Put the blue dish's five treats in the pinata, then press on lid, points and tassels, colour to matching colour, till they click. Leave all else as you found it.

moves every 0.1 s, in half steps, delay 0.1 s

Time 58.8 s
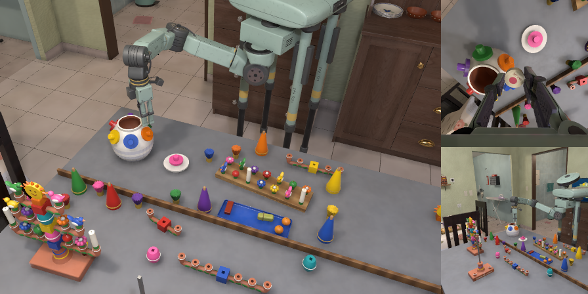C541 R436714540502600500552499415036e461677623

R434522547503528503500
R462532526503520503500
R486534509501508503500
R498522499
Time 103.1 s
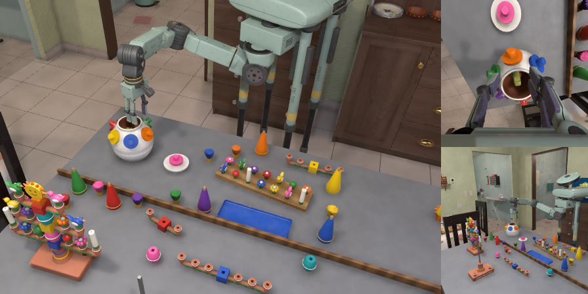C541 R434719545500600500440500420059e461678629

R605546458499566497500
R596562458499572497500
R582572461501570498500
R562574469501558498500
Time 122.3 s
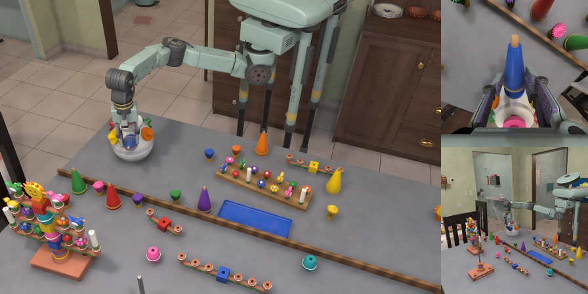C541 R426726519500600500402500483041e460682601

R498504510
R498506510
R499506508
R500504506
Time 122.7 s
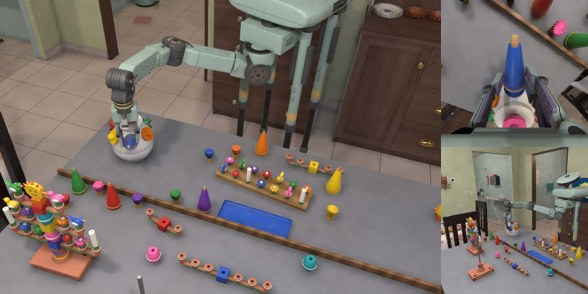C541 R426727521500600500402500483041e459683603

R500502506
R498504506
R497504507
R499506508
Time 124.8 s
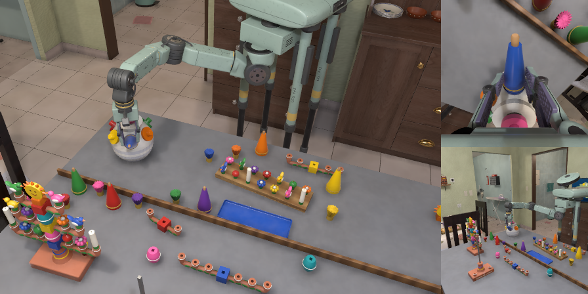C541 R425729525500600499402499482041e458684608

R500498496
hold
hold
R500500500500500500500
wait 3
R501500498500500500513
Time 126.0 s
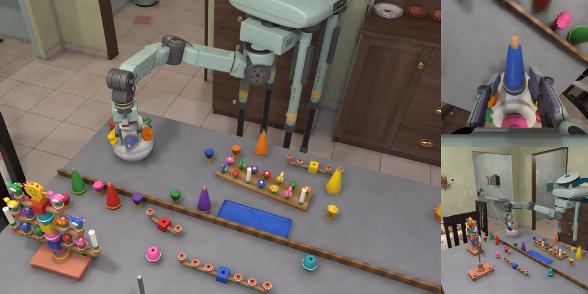C541 R425729524500600500402500482053e458684607

hold
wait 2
R500482500500500500505
R500460500
R506436496502500501500
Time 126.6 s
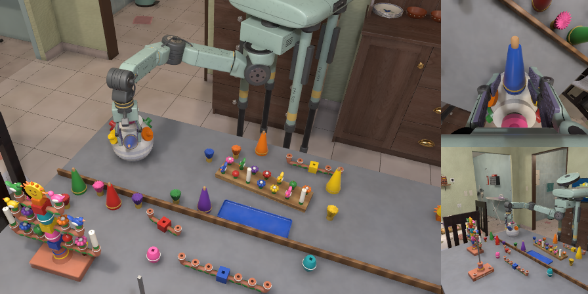C541 R425728525500600500402500483054e459683607

R518424488502500501504
R551442464501502503500
R580470444503504503500
R599488429502504501500
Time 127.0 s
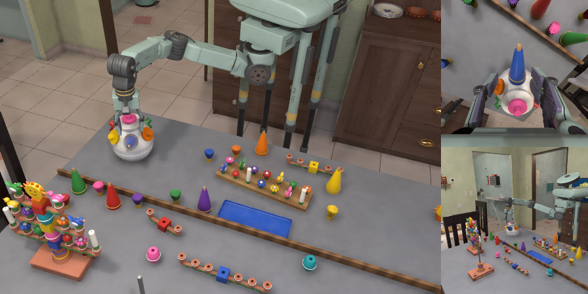C541 R430714521499600501401499483062e461676603

R600498427
R597504429497502497500
R599506429495502496500
R600510427495502496500
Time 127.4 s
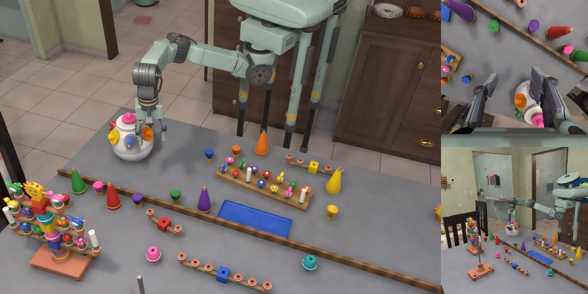C541 R451713506499600501401499486062e465674592

R599512429497502497500
R599516429497502497500
R599520429
R594528436500502500500
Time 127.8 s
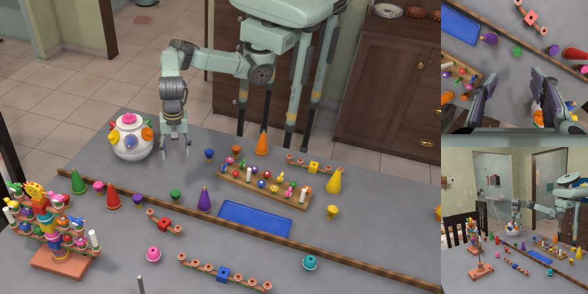C541 R473716490501600499401501487062e469675579

R591538439500504500500
R569552456502502501500
R544560475502500501500
R520550488
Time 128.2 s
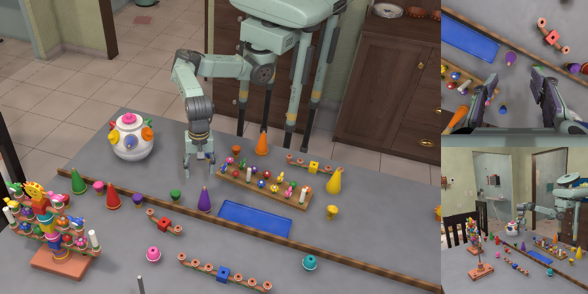C541 R492724478501600500401501489062e476677566

R506536496500500500500
R502518501
hold
hold
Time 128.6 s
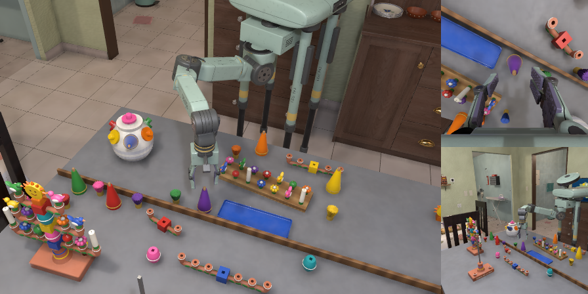C541 R495732476500600500401500489063e476681564

hold
R498500499
hold
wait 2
R500518500
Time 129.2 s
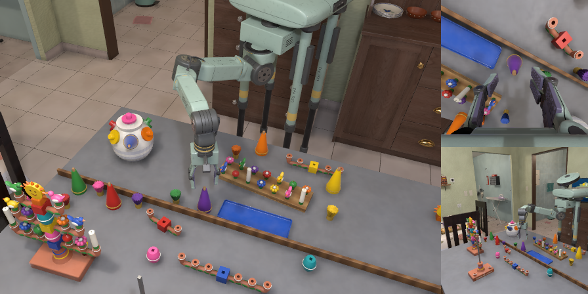C541 R495732476500600500401500489062e475681564

R500538500
R500560500500502500500
R500568500499502502492
R500572500
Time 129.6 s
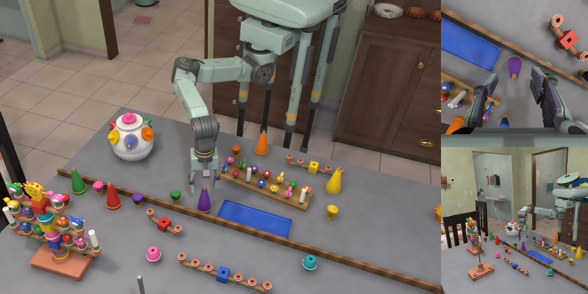C541 R495739476500600500401500489062e474684564

R500562500
R502550501
R500534500
R500516500
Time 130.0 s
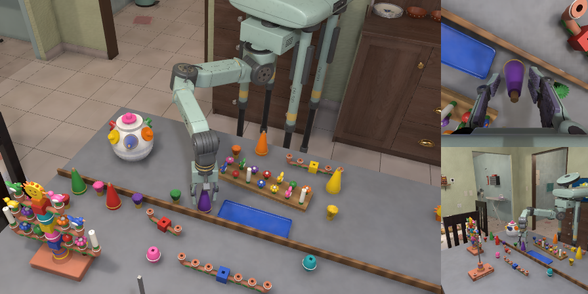C541 R495753477500600500401500490054e473690564

hold
R500500500
R500500500500500500482
hold
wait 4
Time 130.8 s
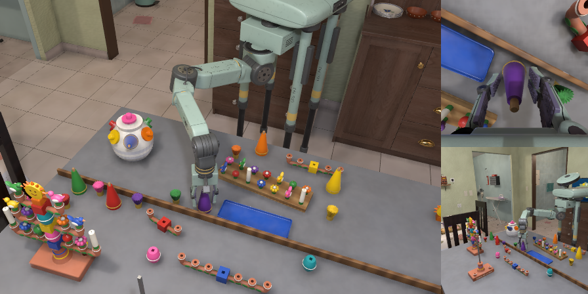C541 R495755477500600500401500490055e473691564

hold
hold
hold
hold
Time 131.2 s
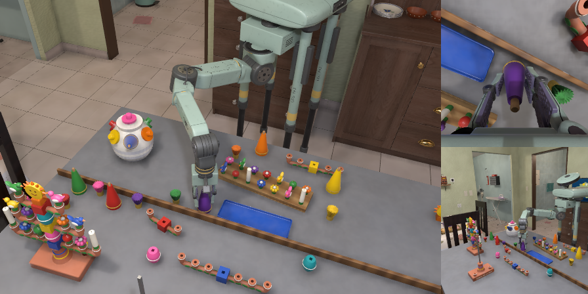C541 R495755477500600500401500490040e473691564

hold
hold
R499478502498500499500
R498456510493502502500
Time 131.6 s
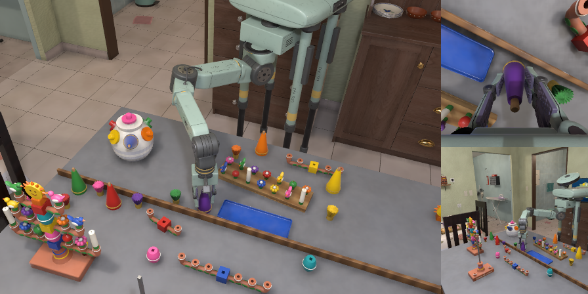C541 R495755477500600500401500490039e473691564

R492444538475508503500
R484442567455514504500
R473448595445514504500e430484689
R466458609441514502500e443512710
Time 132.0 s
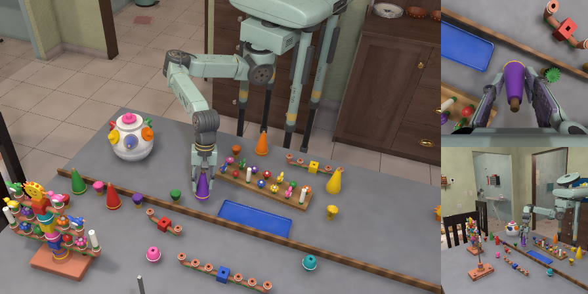C541 R492743486496597477400495497039e465685580

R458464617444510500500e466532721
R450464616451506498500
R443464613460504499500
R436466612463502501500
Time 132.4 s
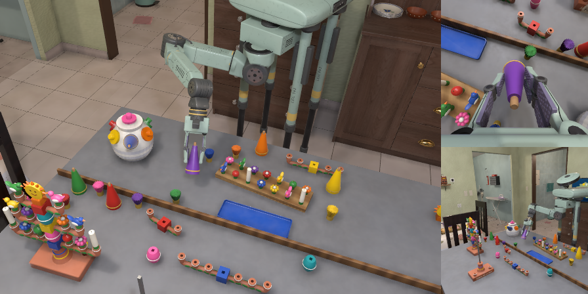C541 R483735511492581442400495506038e457690626

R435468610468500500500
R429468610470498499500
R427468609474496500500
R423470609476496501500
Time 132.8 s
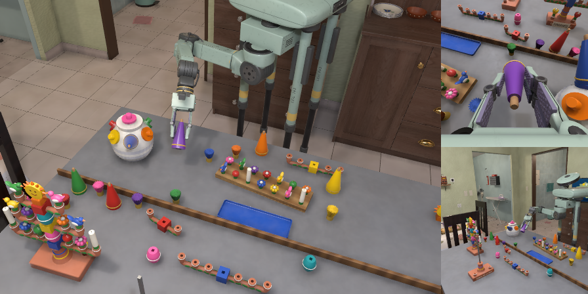C541 R469728535492565424400496507038e470707665

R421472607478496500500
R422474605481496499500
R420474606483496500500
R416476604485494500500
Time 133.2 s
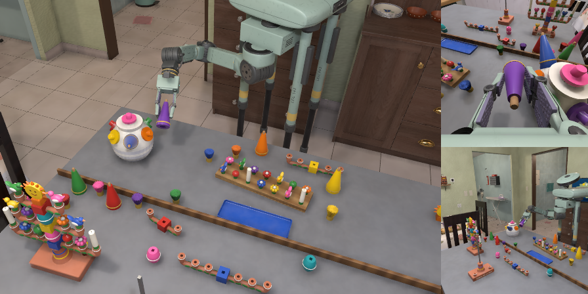C541 R452722558494552415400497505038e489725684

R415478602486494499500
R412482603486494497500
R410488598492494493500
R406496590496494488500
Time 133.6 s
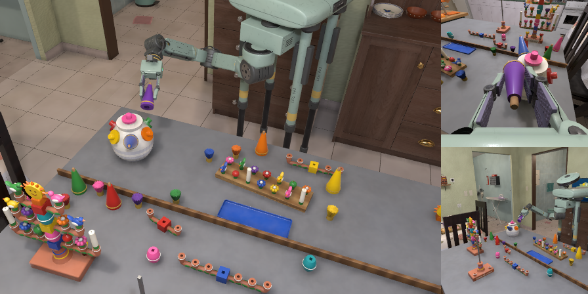C541 R434717580498542409400498501038e496735686

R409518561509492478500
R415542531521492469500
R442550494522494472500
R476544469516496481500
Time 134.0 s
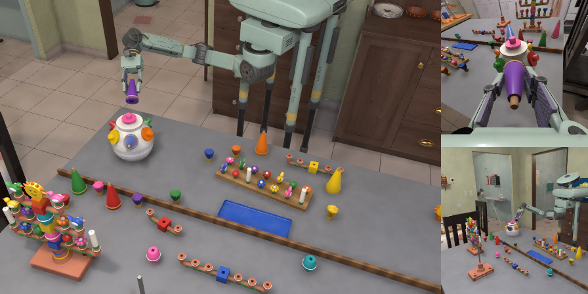C541 R416722592511548413401515496038e487728680

R496532462510498491500
R500524468506500496500
R501514481
R501506492
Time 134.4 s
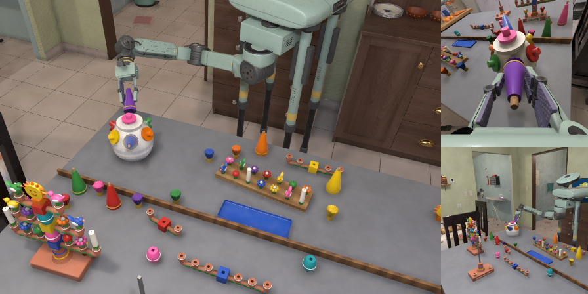C541 R414728585515553417403522496038e481726675

hold
hold
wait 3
R500502500502502501500
R500504496
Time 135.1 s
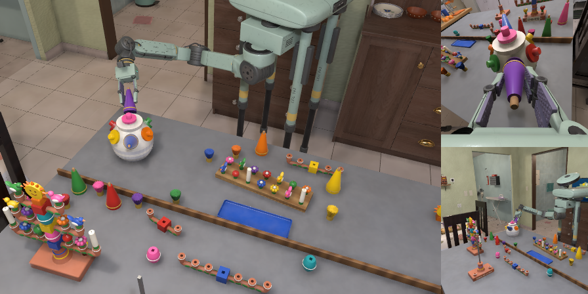C541 R415729584515553417403522496039e481726675

R501506492
R504506491
R502504494
R500504494
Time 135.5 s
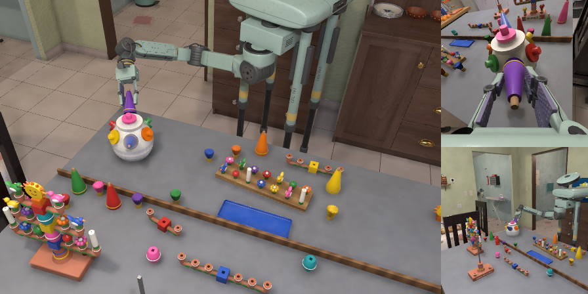C541 R415730583514554417402522497039e481727675

R500504494
R501504492
R502504490
R502506490
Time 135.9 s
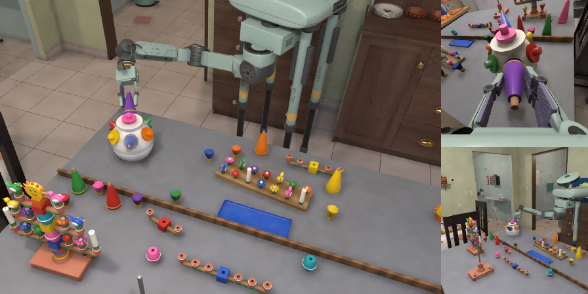C541 R415731582514554417402522497039e481727675

R501506492
R500506494
R500504494
R501506492
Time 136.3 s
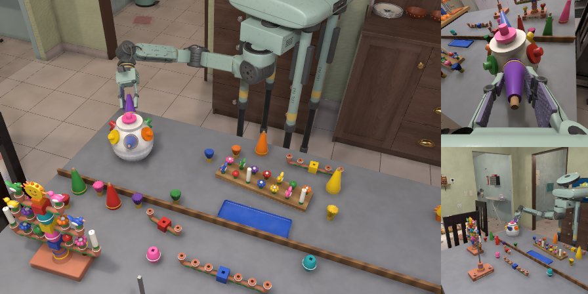C541 R415732580514554417402522497039e480728674

R502506490
R502508490
R501510487
R502512484
R500502500
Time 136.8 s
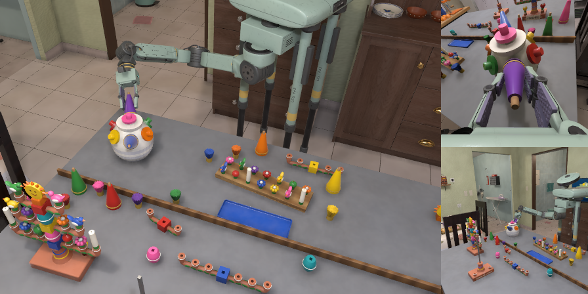C541 R415732580514554417402522498039e480728674

hold
R500500500
hold
hold
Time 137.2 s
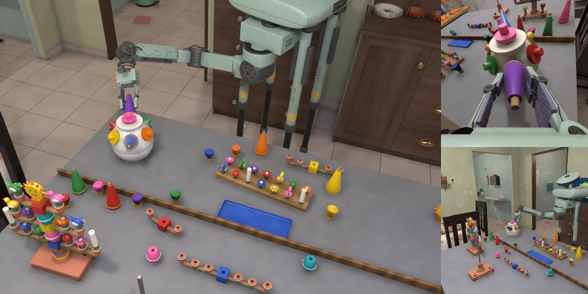C541 R415732579514554417402522498039e480728674

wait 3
R500500500500498500500
hold
hold
R499500502
hold
R499498502
hold
hold
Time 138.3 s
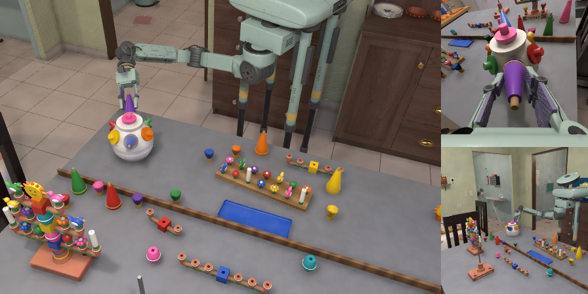C541 R415732579515554417402522497039e480728674

R499498502500500500512
hold
R499500502
hold
hold
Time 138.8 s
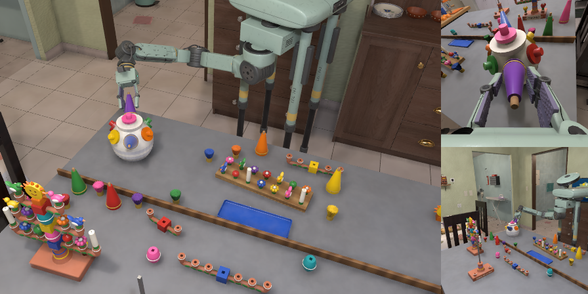C541 R415731580515554417402522497051e480728674

hold
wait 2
R498490516500500500505
R495478535
R491462555
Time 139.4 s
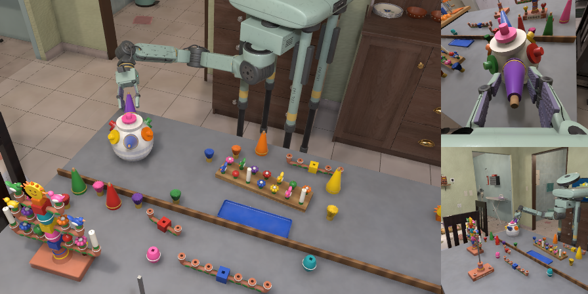C541 R415731581515554417403522497051e480727674

R493452568502500501508
R506446571517498500500
R532442560533494502500
R570452525542480514500
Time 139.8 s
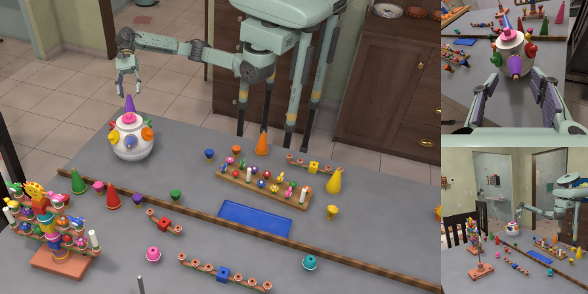C541 R414722594515558420402522498062e482720678

R603470485541462527500
R616486458534448535500
R615494449525442534500
R613500442520438531500e483474483
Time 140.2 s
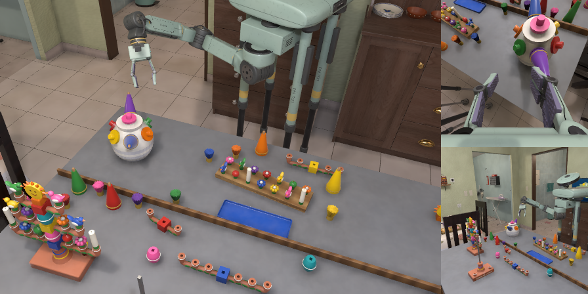C541 R434714594518580443403507479062e484706681

R611504436515434527500e474476473
R613508433512430524500e465482463
R611508432509428521500e457484451
R611508430508428518500e451484440
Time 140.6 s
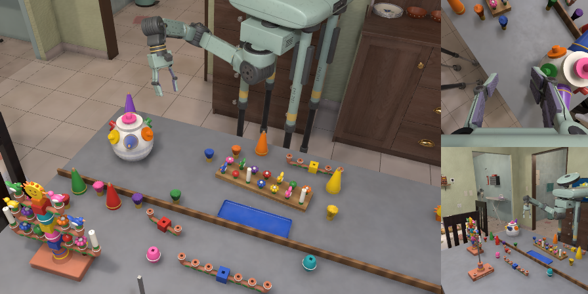C541 R457715581521591463423492437062e479700676

R611510432507428516500e447484427
R611512432506426511500e448470415
R608514433506428507500e457448412
R608516433506428502500e458452395
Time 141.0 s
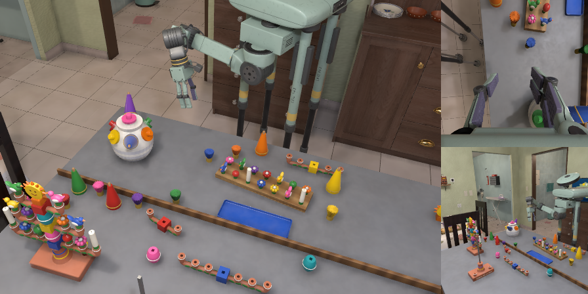C541 R481717567524595482468490406062e468695661

R610518434506428500500
R607520435507430494500
R609524436508428490500
R610528438510430485500
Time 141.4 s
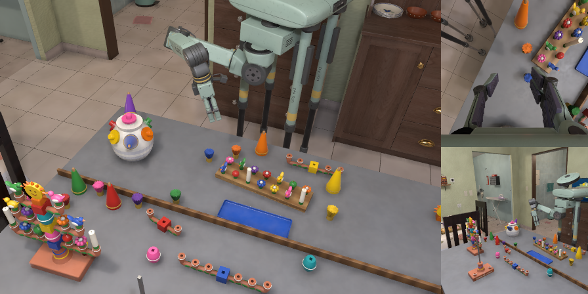C541 R504720553528596501520495402062e459688634

R606534443514434480500
R605546451521440474500e512538333
R596556463525450469500e522556356
R578560481526464472500e523566393
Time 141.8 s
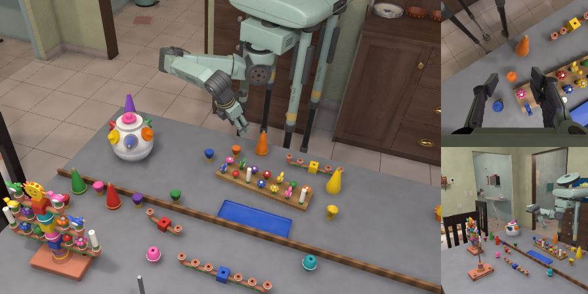C541 R527728541534589529565500424062e458693597

R556560500523480481500e516560438
R537548510513490488500e509540471
R521532513504498495500e502522494
R509516510
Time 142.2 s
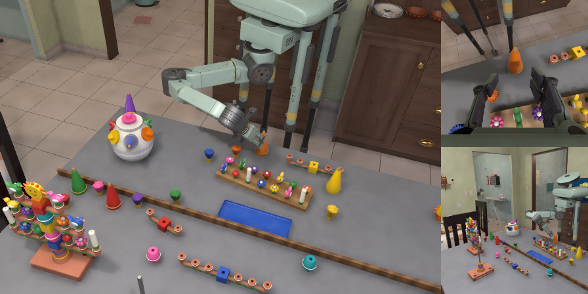C541 R540740539540577550578500438062e462705581

hold
R500500500500500500500
hold
hold
